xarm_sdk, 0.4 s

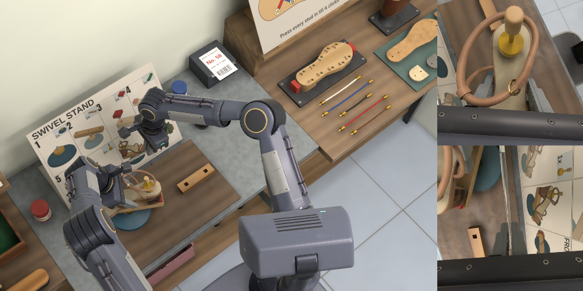R 608 -109 953, 0 14 -99, 100 -4 0, 4. L 529 12 927, -22 -45 -86, -89 45 0, 50. Base. Camera -161 325 2590, 35 -32 -88, -62 -78 4
right.set_servo_cartesian([608.0, -108.7, 952.6, -179.9, -7.8, 87.6])
right.set_gripper_position(31)
left.set_servo_cartesian([528.9, 11.5, 926.6, -179.8, -30.2, -117.0])
left.set_gripper_position(389)
base.move(0.0, 0.0, 0.0)

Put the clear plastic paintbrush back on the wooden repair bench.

right.set_servo_cartesian([596.3, -116.3, 952.5, -179.8, -7.4, 85.3])
right.set_gripper_position(0)
left.set_servo_cartesian([528.8, 11.5, 925.8, -179.8, -30.1, -117.0])
left.set_gripper_position(258)
base.move(0.1, -0.1, 0.0)
